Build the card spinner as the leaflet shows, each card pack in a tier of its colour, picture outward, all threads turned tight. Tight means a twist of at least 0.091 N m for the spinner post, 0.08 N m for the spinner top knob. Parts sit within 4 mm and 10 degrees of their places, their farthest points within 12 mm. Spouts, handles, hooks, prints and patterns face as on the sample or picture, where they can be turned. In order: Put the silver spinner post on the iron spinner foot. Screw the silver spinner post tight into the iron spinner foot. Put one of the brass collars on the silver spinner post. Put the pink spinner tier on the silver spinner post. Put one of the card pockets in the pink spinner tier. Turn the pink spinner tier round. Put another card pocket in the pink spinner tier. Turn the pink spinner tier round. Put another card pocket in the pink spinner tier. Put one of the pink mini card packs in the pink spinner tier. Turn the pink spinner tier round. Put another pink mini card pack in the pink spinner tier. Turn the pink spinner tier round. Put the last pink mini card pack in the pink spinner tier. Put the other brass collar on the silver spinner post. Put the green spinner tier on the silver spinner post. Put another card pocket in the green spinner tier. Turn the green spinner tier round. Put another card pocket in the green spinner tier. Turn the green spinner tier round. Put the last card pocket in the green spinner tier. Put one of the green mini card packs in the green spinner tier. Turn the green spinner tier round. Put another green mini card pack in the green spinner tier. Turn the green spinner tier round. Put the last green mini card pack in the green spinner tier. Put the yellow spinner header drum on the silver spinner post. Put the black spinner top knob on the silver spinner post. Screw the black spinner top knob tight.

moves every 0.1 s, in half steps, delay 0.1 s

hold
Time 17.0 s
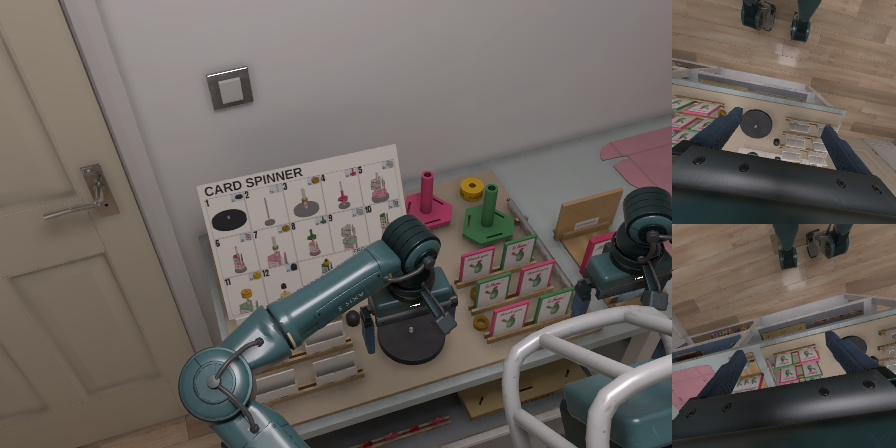C546 R594722407501600499403500475110e665679388 L514721398500600499403499474110e453678355

E499494
E497483
E496475
E496479
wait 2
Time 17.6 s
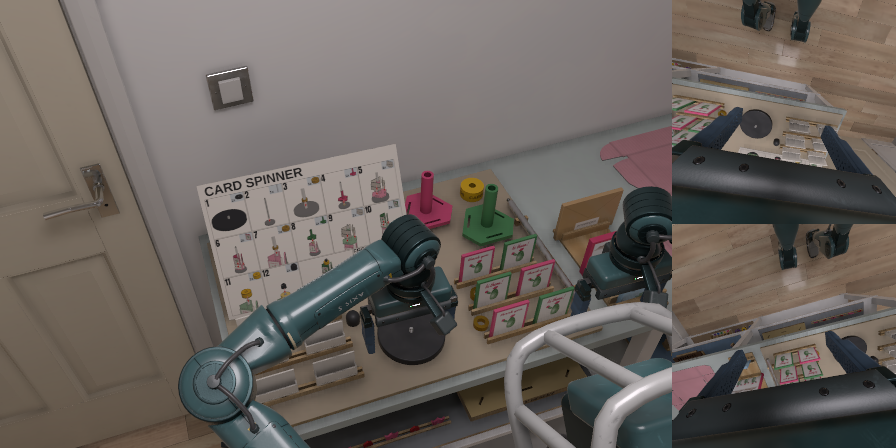C546 R594722407501600499403500475110e665679388 L514721398500600500403499474110e453677355

hold
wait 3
B501500500
B508499501
B522497503
B538496505
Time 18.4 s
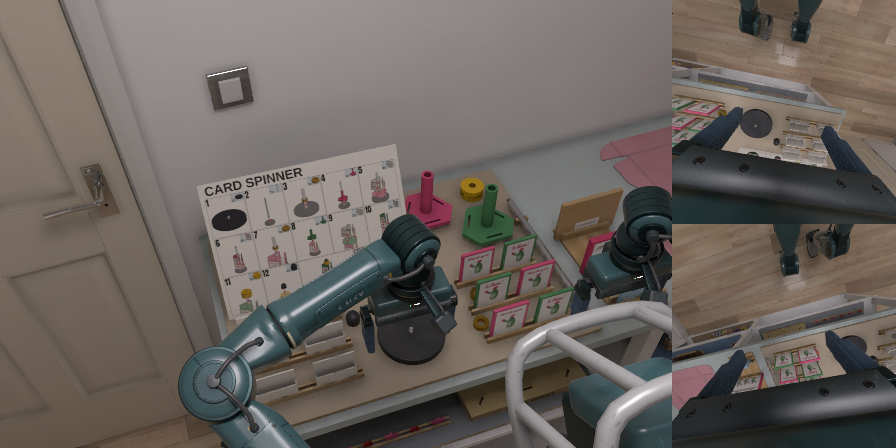C546 R594721408500600500403500475110e664679389 L514720398500600500403499474110e453678356

B550495506
B556494506
B556493507
B551494506
B541495505
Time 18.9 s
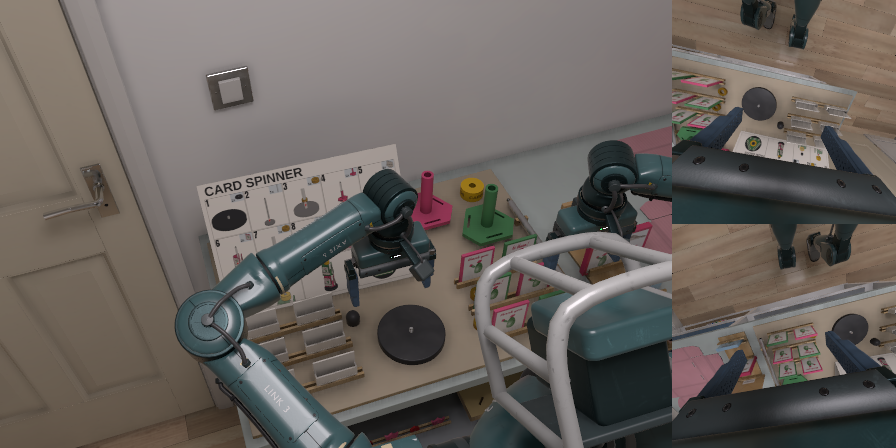C546 R587722434501600499404500473110e659679417 L508721423500600500404499472110e448677379

B527497503
B512499502
hold
hold
hold
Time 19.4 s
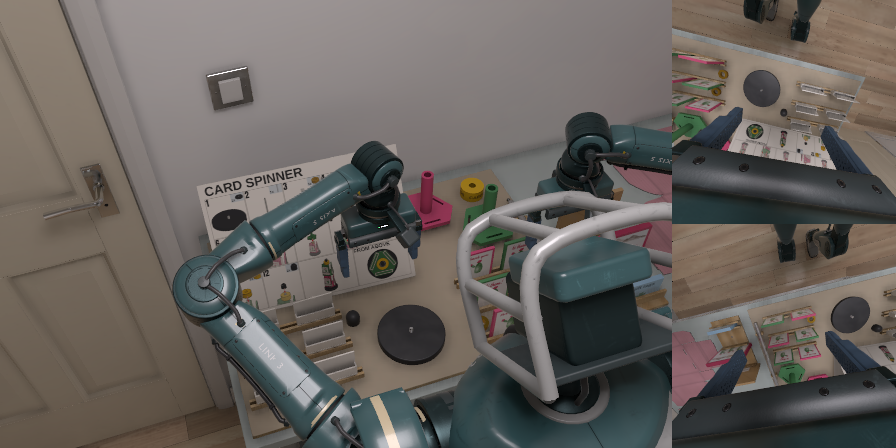C546 R584722447501600499404500472110e656679431 L505721436500600499404499471110e445678391

hold
hold
hold
hold
R500510500e500510500 L500510500e500510500
R500526500e500526500 L500526500e500526500
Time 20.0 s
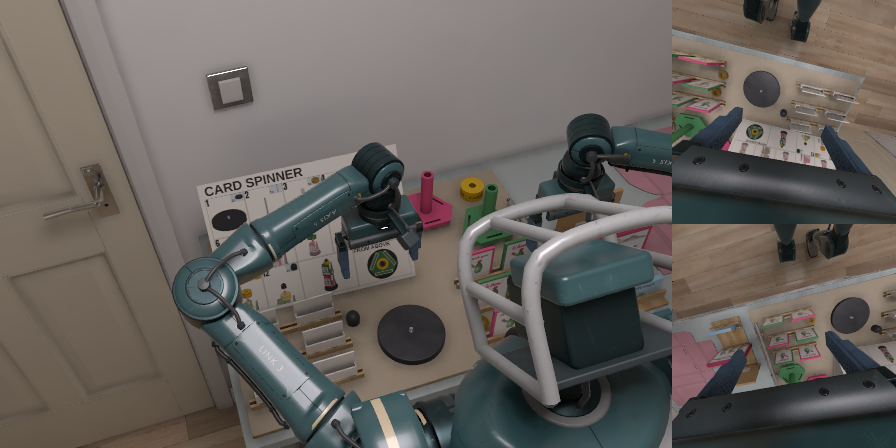C546 R584722447501600499404500472110e656679430 L505721435500600500404499471110e445677390

R500538500e500538500 L500538500e500538500
R500542500e500542500 L500542500e500542500
R500538500e500540500 L500538500e500540500
R500524500e500526500 L500524500e500526500
hold
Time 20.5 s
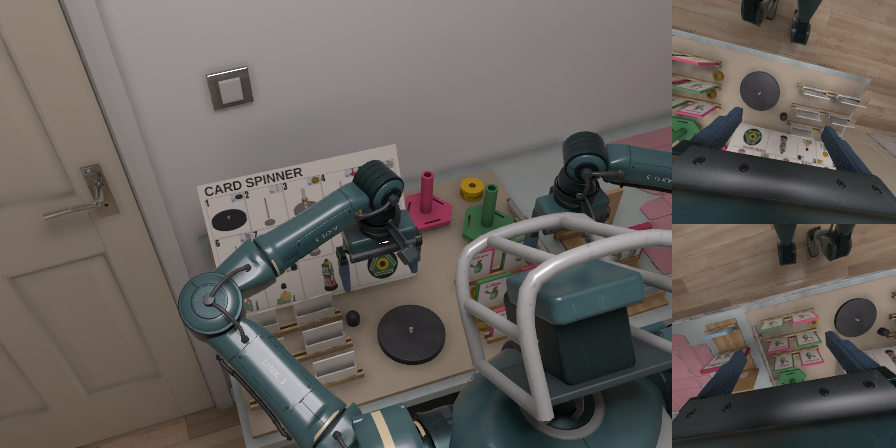C546 R584731447501600499404500472110e656688431 L505730435500600500404499471110e445687390

hold
hold
hold
hold
R501504504500506500500 L500506500501496498500
R501506511501514498500 L499512502500488494500
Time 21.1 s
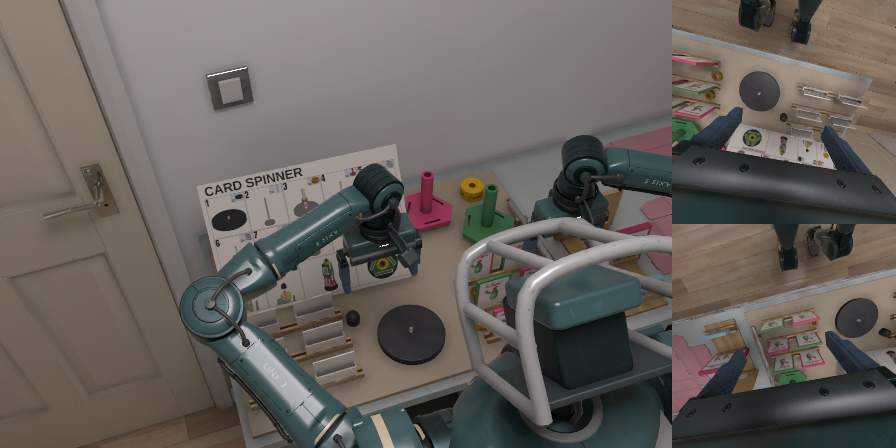C546 R584732447501600499404500472110e656689431 L505731435500600500404499471110e445688390

R503512520501526498500 L498522506500478485500
R502518528502540499460 L498534508500468479470
R503524538503554497460 L500546508500456473500
R505528547504566495460 L499554510499446468500
R506532552506574495460e487498509 L496560513496438463500
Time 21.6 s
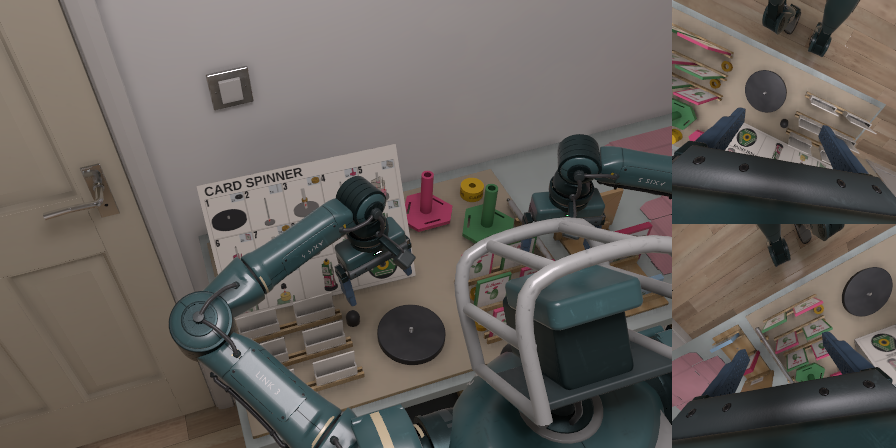C546 R585736453503600500400503502097e655690432 L505738437514599501415513449099e440694387

R507534554505576497460e485496508 L495564515493436460500
R506534556507578498460 L498564514490438457500
R506534556507578496460 L498564514486440456500e469550455
R506534556509578497464 L496562513480442454500
R506534556509580497500 L495562515476444453500
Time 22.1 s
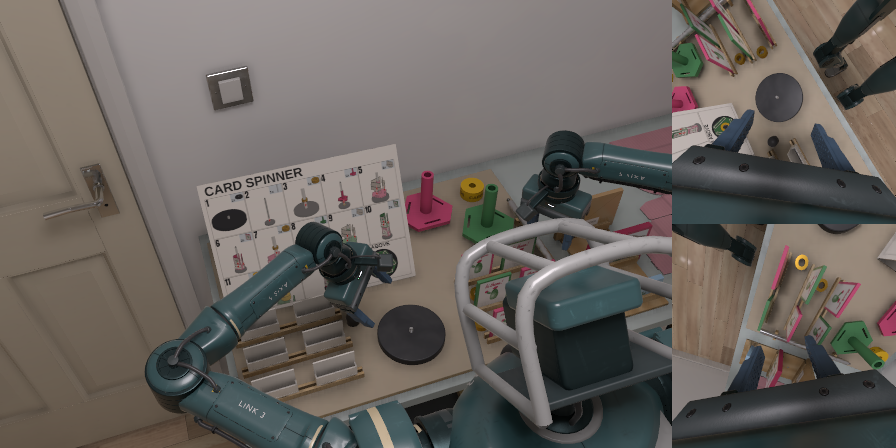C546 R587745468508600502426505567052e650690435 L504755440546588511466529411080e430709376

R507534554511580497500 L495558515474448455500
R505534554511578499500 L494554513473454457500
R506534556513578500500e472502517 L495544509477464464500
R506534556513578498500 L495534509481472472500
R506532556513578498500 L496522505487480480500
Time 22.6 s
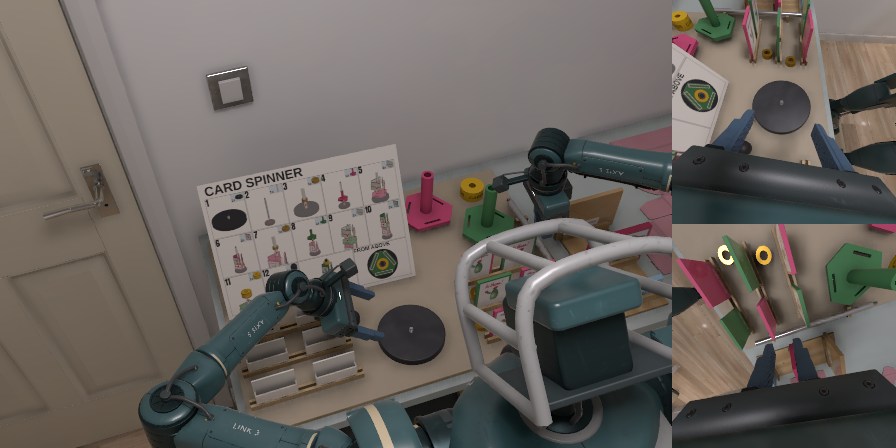C546 R589754483513599504490498599025e644692440 L503770444571568519518509402080e426722368

R505534554515578500500 L497514503493488488500
R505534554516576501500 L499506502497496495500
R507534554515576498500 L502502501
R506534556517578499500
R504534556516576501500e458514517
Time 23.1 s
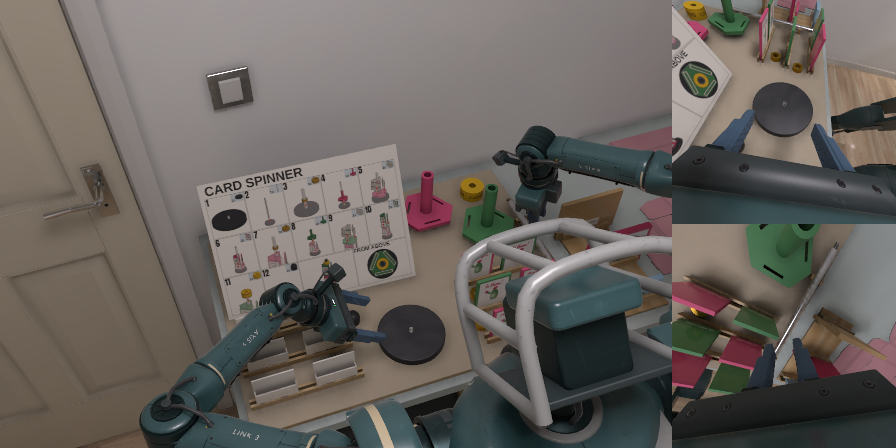C546 R591763497519598506558484580025e635695445 L503774445576561522529500404080e426725366

R506532550516570501500 L500500500
R506532543515560500500
R509544532511542499500
R513556520506524500500
R514550510
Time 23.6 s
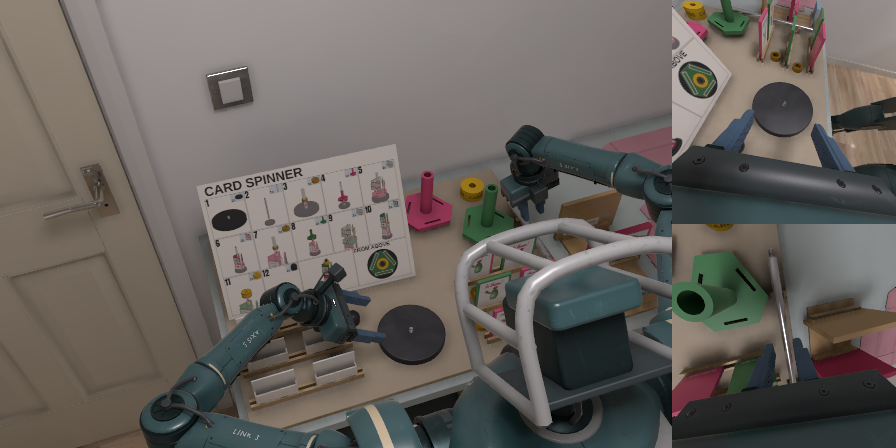C546 R592773510523597506592476532025e624701449 L503774445576562522528500404080e426725367

R507534504
R502516501
hold
hold
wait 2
R504508501
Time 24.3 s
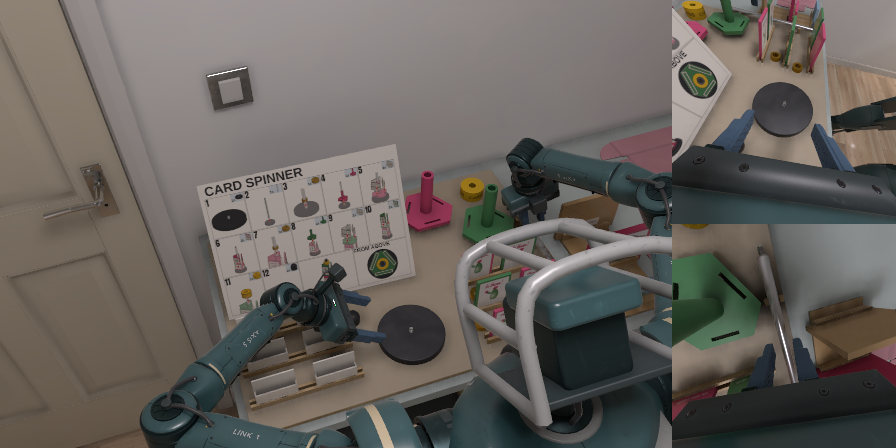C546 R594781511523597507593476528025e624705450 L503774445576562522528500404080e426725367

R510518503
R513530504
R515536505
R513540504
R512536503
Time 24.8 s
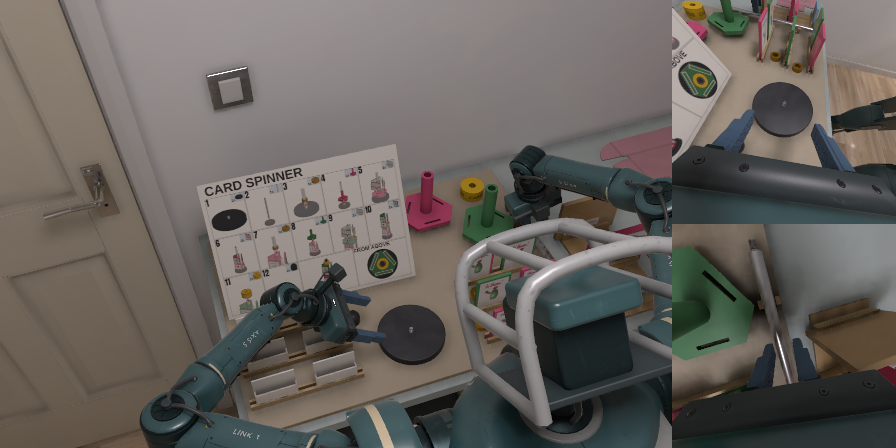C546 R597788512523597507593476528025e624708450 L503774445576562522528500404080e426725367

R508530502
R508524502
R506516502
R504506501
hold
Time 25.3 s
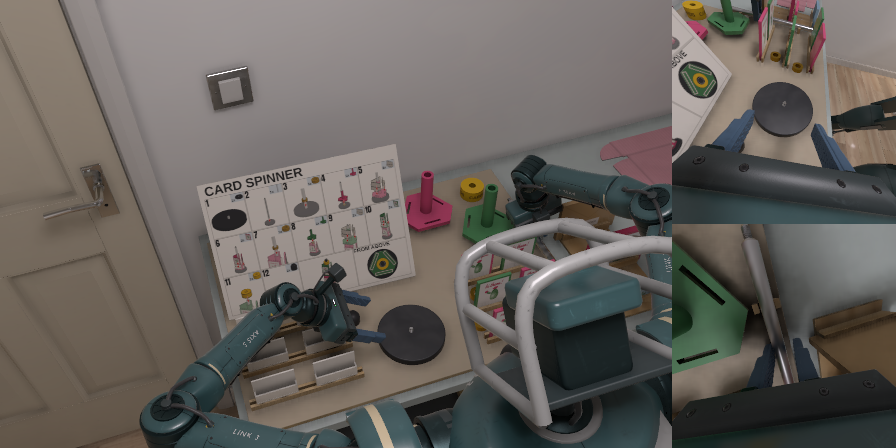C546 R598794512523597507593476528026e624713450 L503774445576562522528500404080e426725367

R504500501500500500474
hold
hold
R512498503
hold
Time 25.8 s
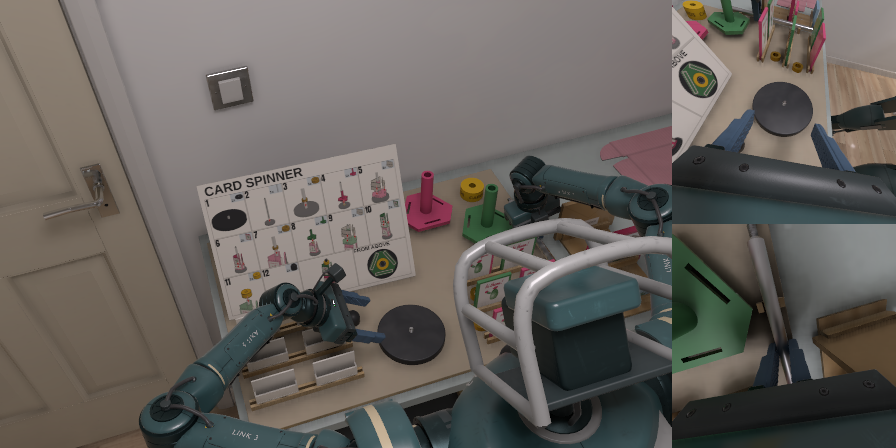C546 R597794512522597506593477529015e624713450 L502774445576561522528500404080e426725367

hold
R512486503501502496500
R510470503
R510448503
R502434501
R492420500
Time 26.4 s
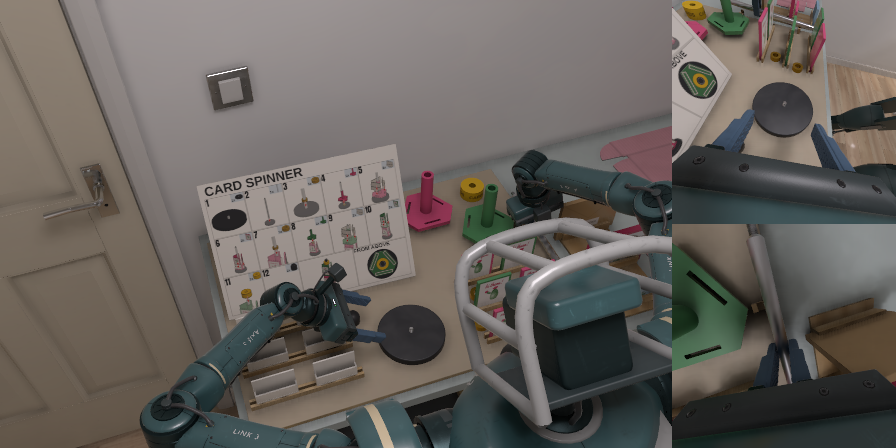C546 R599789512523597507593476527015e625710450 L503774445576562522528500404080e426725367

R487408496499498502500
R474402488502492509500
R460406480502486515500e522448483
R442424470503478524500
R428444462503472532500
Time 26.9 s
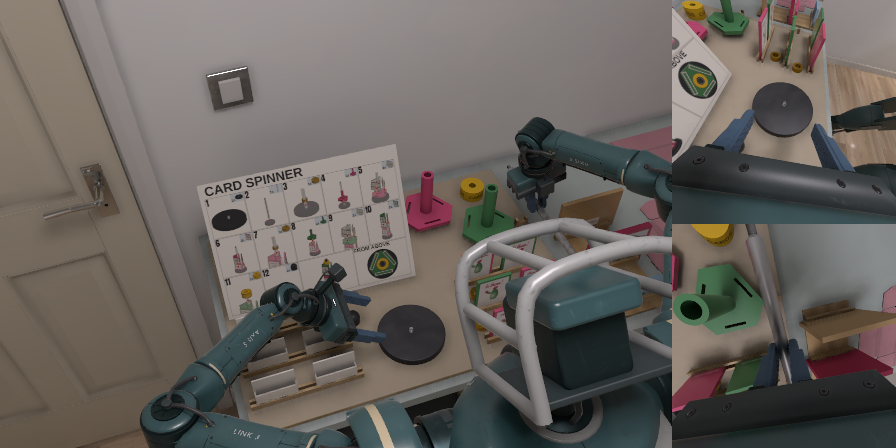C546 R593765510517598509593481533015e629698447 L503774445576562522528500404080e426725367

R423456458504468537500
R423458456504468537500
R423456456504468537500
R423456456504466537500
R424456455504466537500
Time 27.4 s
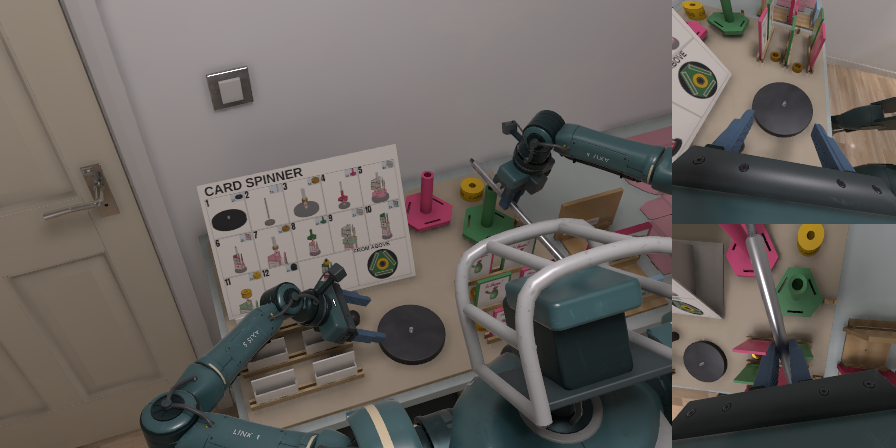C546 R572752499482597513581507557015e639695443 L503774445576561522528500404080e426725367

R424456455504468537500e516508494
R424456455504468537500e511510497
R424456453504468537500e506516502
R427454451504468537500e501518504
R426454453504466537500e496522507
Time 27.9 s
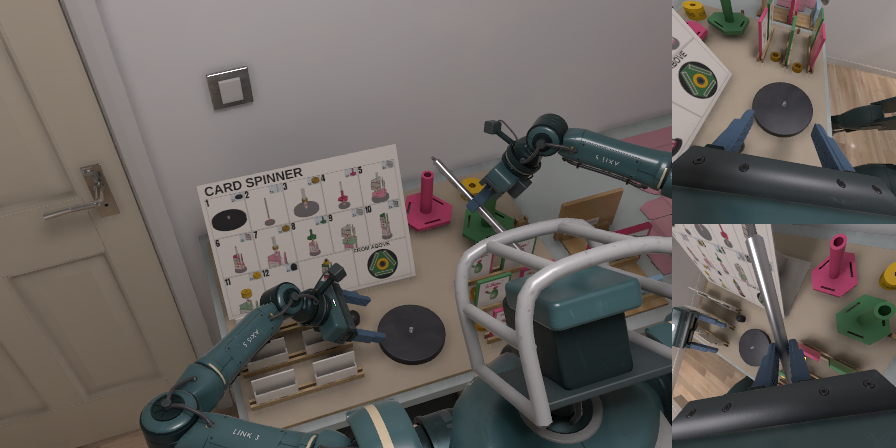C546 R552741487447584506554528580015e643698442 L503774445576562522528500404080e426725367

R426452453504466537500e488526511
R427452451504468537500e484524512
R431454450504468537500
R434456449506468537500
R441462451507472540500
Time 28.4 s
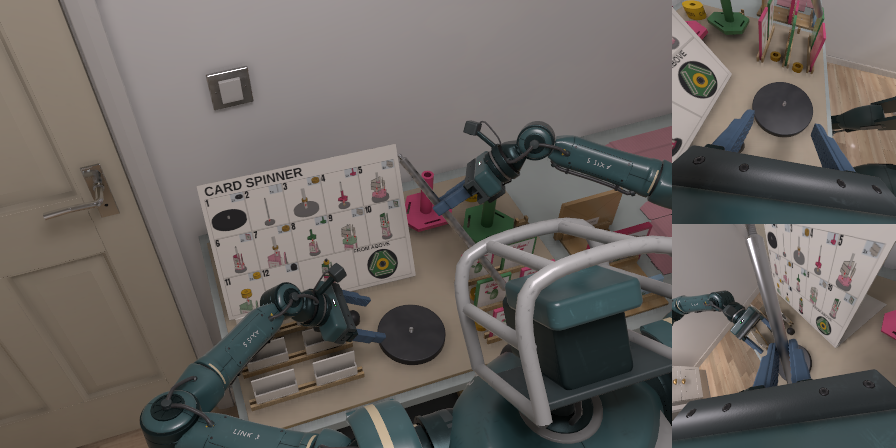C546 R532728474422562489516536592015e640705445 L503774445576562522528500404080e426725367

R454470451509476540500
R469480451513480541500
R481490453517482542500
R493500454518486545500
R500508456518490545500
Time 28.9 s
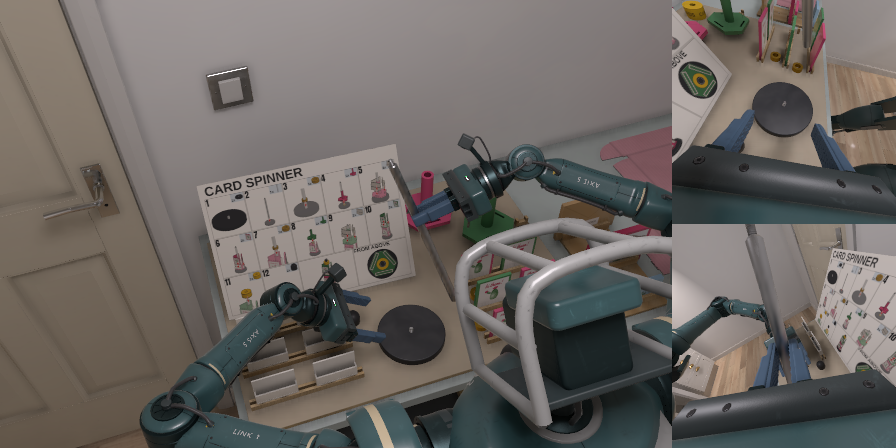C546 R520722461408531475483524595015e638719446 L503774445576562522528500404080e426725367

R503518461516494538500
R503528468514494531500
R503538476510496522500
R501544482506498514500
R500540487503500509500
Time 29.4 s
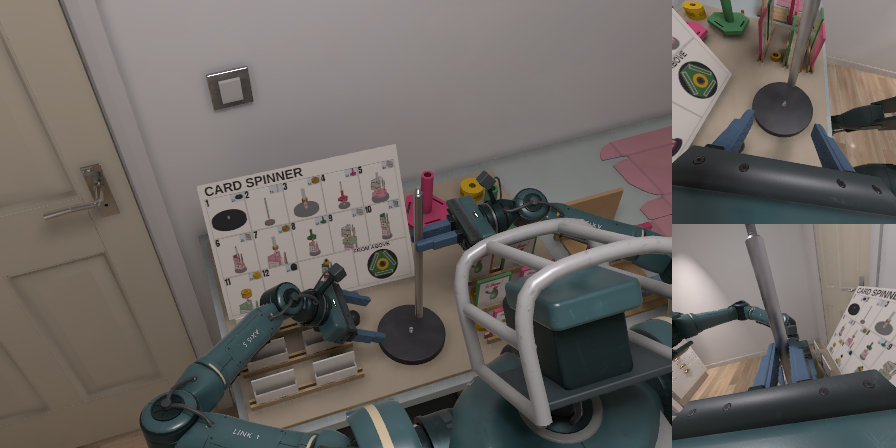C546 R521728452404504472472503596015e641740440 L503774445576562522528500404080e426725367

R498530491502500507500
R499516496
hold
hold
hold
hold
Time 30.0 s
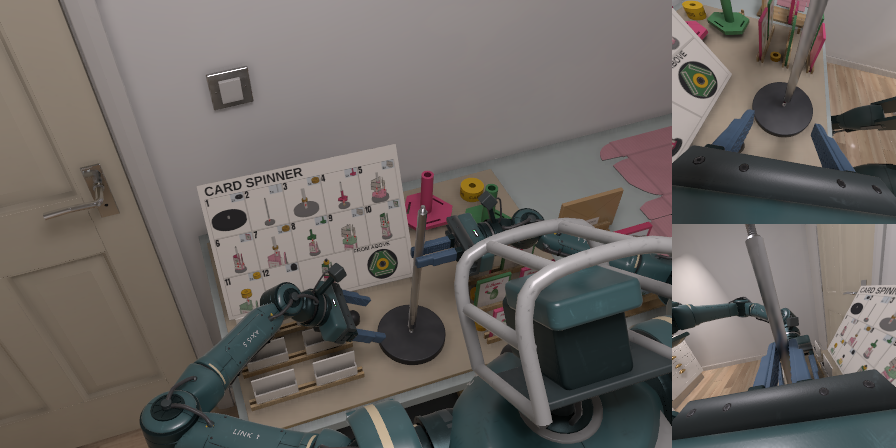C546 R520734450404500472472500596015e641747437 L503774445576562522528500404080e426725367

hold
hold
R498498501
R495498503
R496498501
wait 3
R500500500
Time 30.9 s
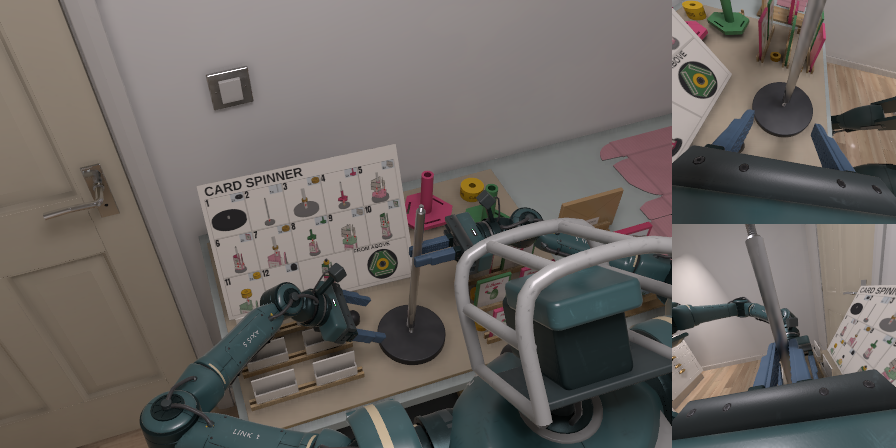C546 R520734450404500472472500596015e641746438 L503774445576562522528500404080e426725367

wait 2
R500504500
R498510499
R498514499
R500512500
R500510500
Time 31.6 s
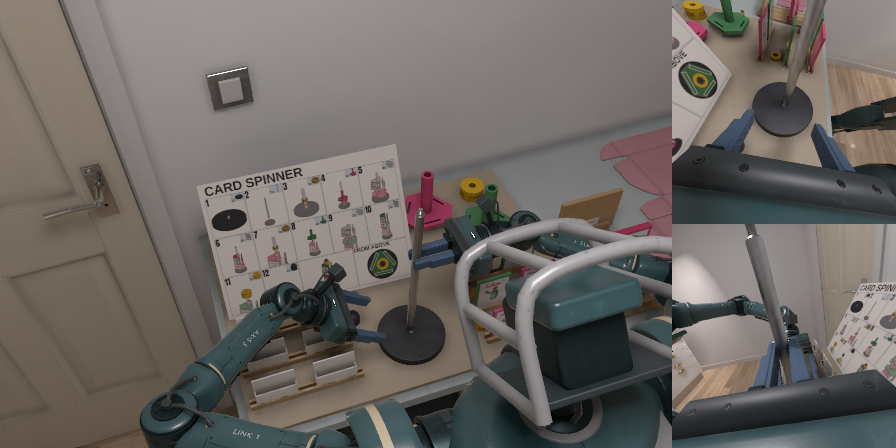C546 R519736450404500472472500596015e640748437 L503774445576562522528500404080e426725367

R500510500
hold
hold
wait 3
R500502500
R500498500e503490503
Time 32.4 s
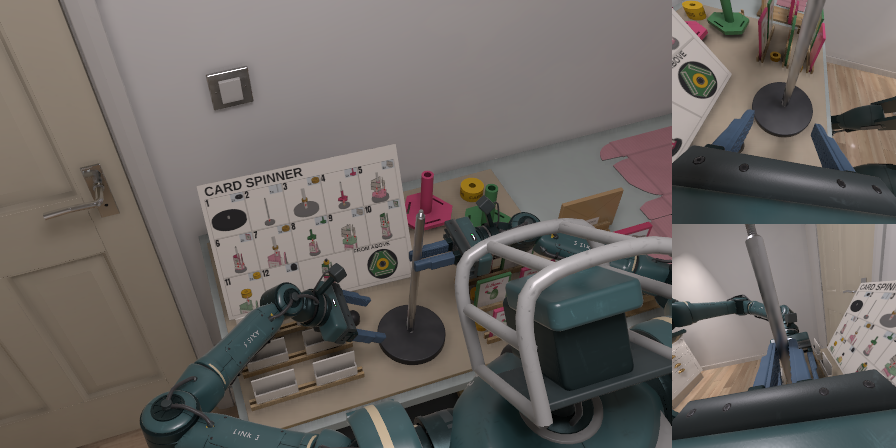C546 R520737450404500472472500596015e640748437 L503774445576562522528500404080e426725367

R500492500
R501488498
R501492498
hold
hold
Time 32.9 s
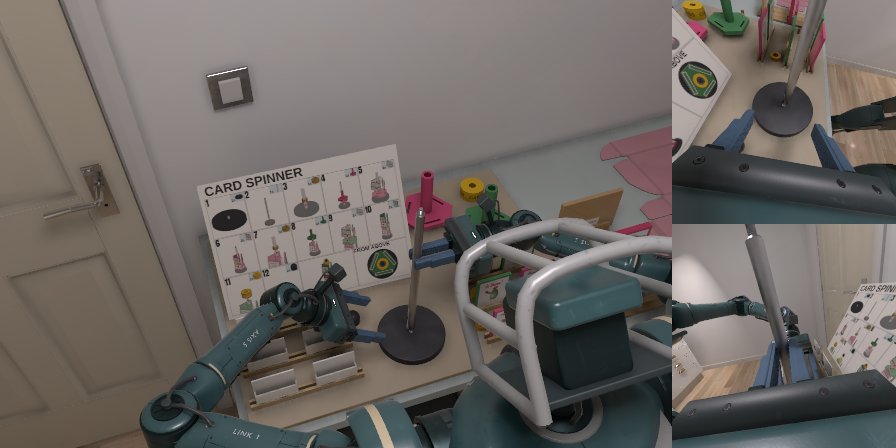C546 R520736450404500472472500596015e641746438 L503774445576562522528500404080e426725367

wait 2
R498502499
R496506501
R498510501
R500510500
R501506498
hold
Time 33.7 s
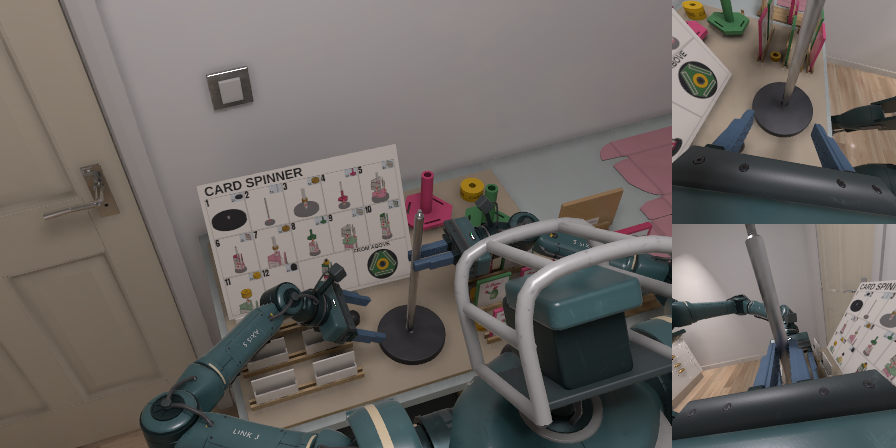C546 R519737450404500472472500596015e640747437 L503774445576562522528500404080e426725367

hold
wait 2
R498500499
R498494499
R500488500
R500486500
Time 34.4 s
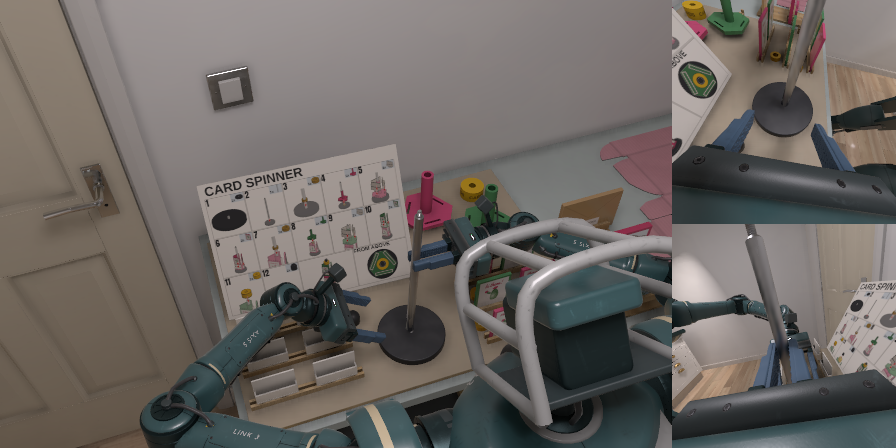C546 R519737450404500472472500596015e640747438 L503774445576562522528500404080e426725367

hold
R500496500
hold
hold
hold
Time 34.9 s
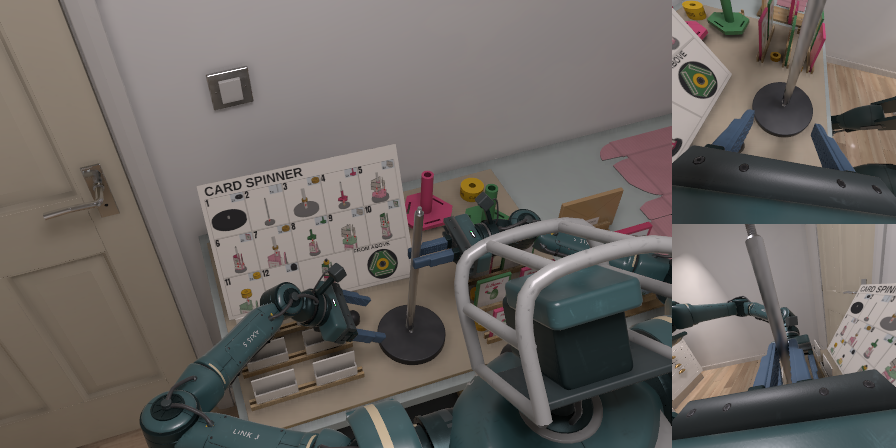C546 R519735450404500472472500596015e640746438 L503774445576562522528500404080e426725367

R504504499
R506506500
R504508499
R500510500
R500510500
R500508500
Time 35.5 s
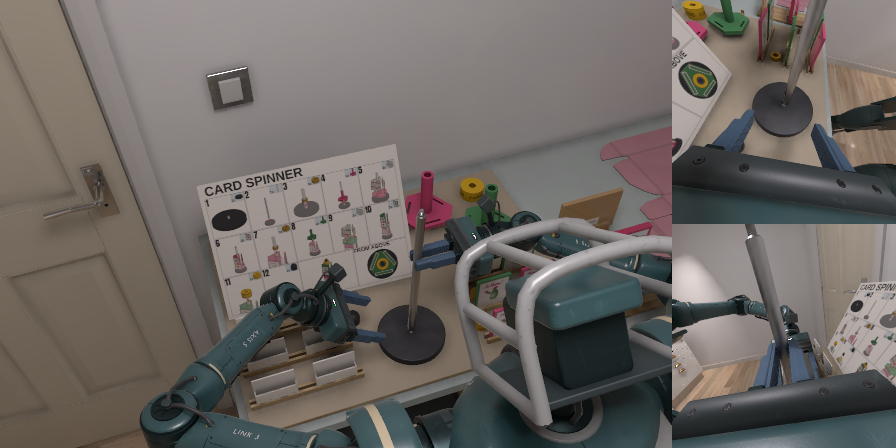C546 R520737450404500472472500596015e641747437 L503774445576562522528500404080e426725367

hold
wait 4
R500502500
R500496500
R500490500
R500486500
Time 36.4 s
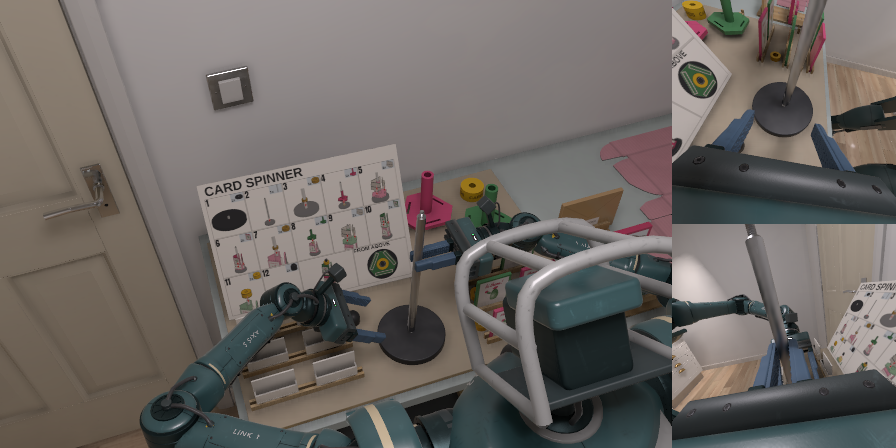C546 R520737450404500472472500596015e641748437 L503774445576562522528500404080e426725367

hold
hold
hold
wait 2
R496502501
R494504500
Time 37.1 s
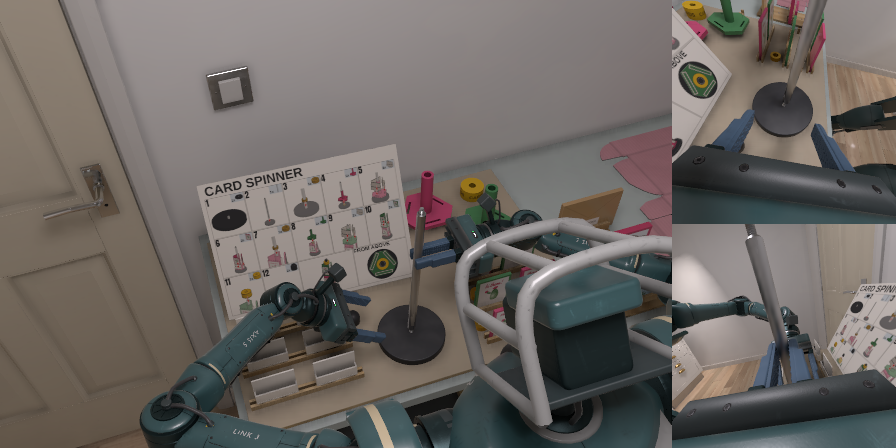C546 R520735450404500472472500596015e641747438 L503774445576562522528500404080e426725367

R496506499
R498508499
R500510500
R500508500
hold
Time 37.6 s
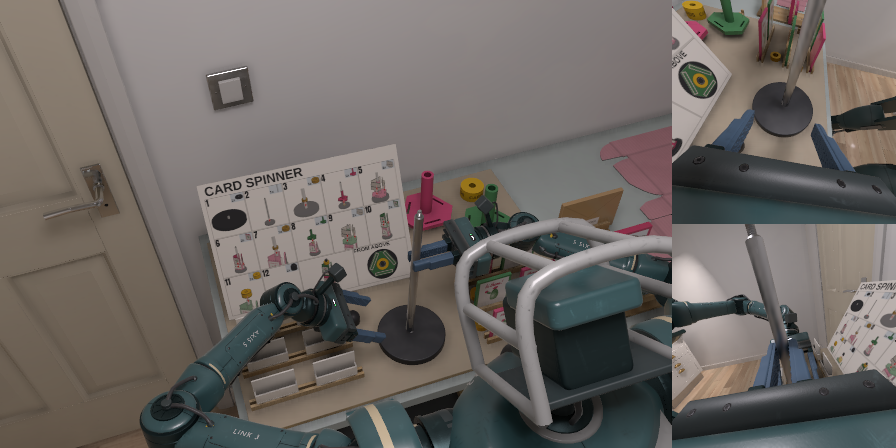C546 R519737450404500472472500596015e640748437 L503774445576562522528500404080e426725367

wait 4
R500502500
R500496500
R500490500
R500486500
hold
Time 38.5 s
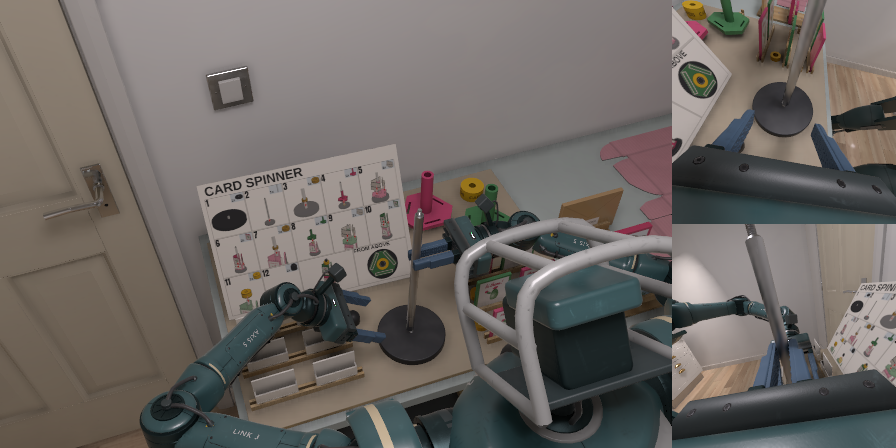C546 R519736450404500472472500596015e640747438 L503774445576562522528500404080e426725367

hold
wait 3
R500502500
R500506500
R501508498
R501508498
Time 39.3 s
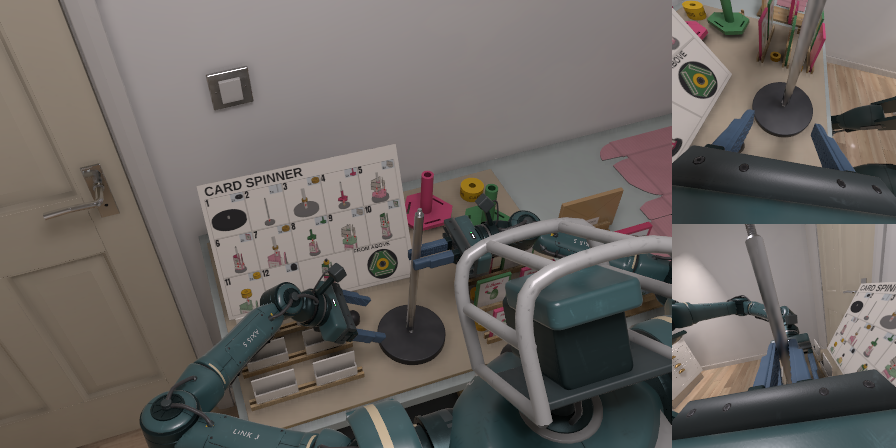C546 R519736450404500472472500596015e640747438 L503774445576562522528500404080e426725367

R500506500
hold
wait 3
R500496500
R498492499502500499500
R495490496504500495500
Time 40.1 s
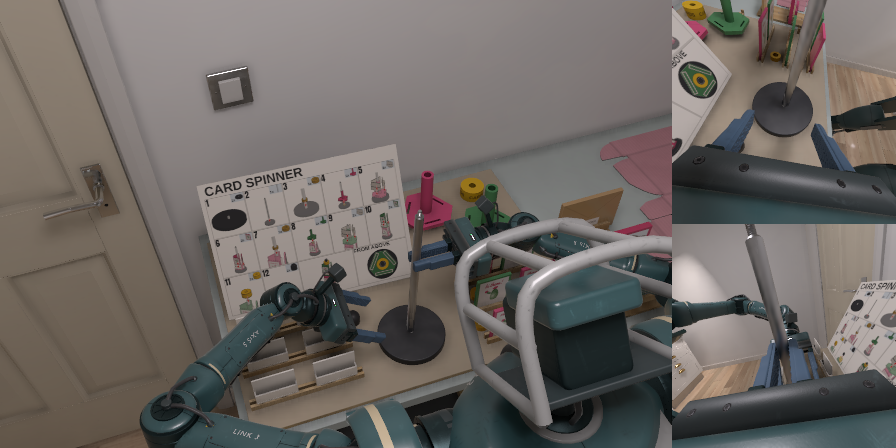C546 R519737450404500472472500596015e640748437 L503774445576562522528500404080e426725367

R493494496504500493500
hold
hold
hold
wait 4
R501504498
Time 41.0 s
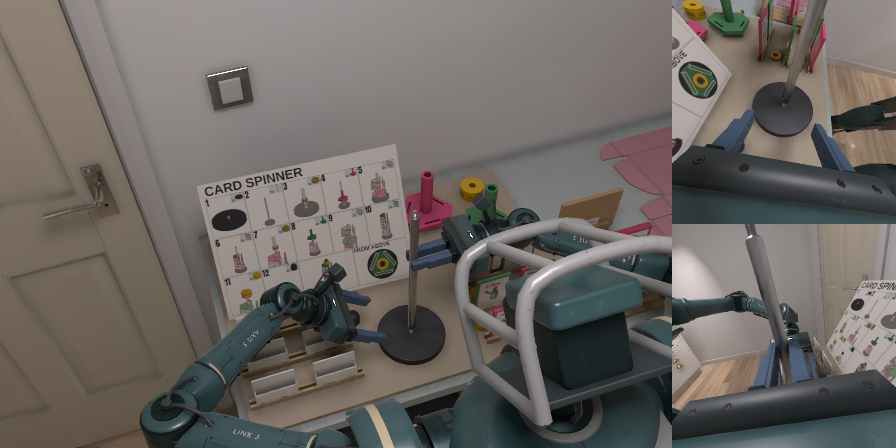C546 R518736449404504472472499596015e640744439 L503774445576562522528500404080e426725367

R499510498
R499512498
R499510498
R500506500
hold
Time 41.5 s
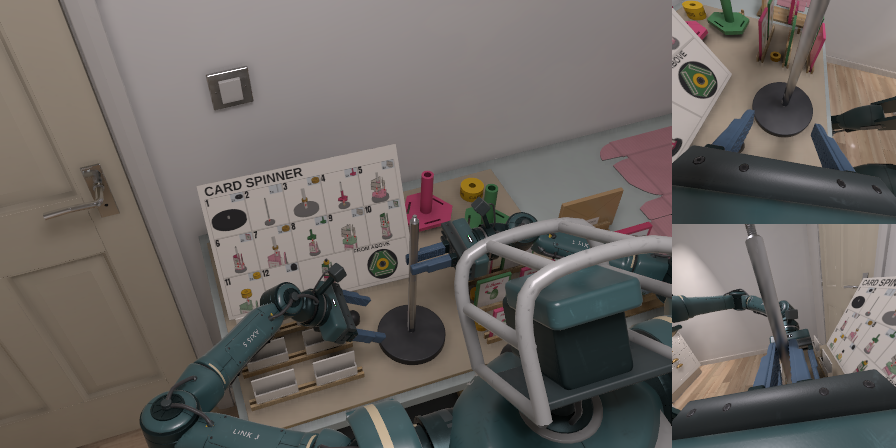C546 R518738449404504472472499596015e640746438 L503774445576562522528500404080e426725367

R500500500
hold
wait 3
R500500500 L500494500496496501500
R500502500 L500484500489490501500
R500504500 L502470501479480502500
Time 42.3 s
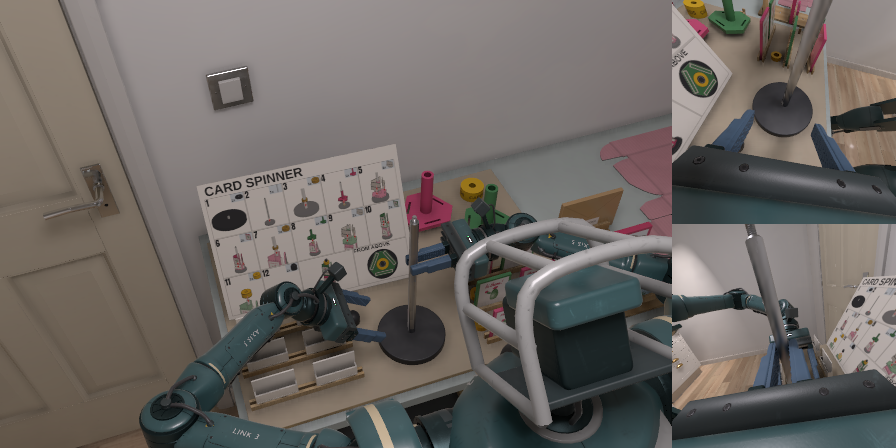C546 R518739449404504472472499596015e640746438 L503773445575562522530498405080e426724367

R500504500 L502456501468472503462
R501504498 L502440501455462503500
R499504496e500500500 L502426499447452503500e506432516
Re501496502 L502416499442442506500
L502408499439436507500
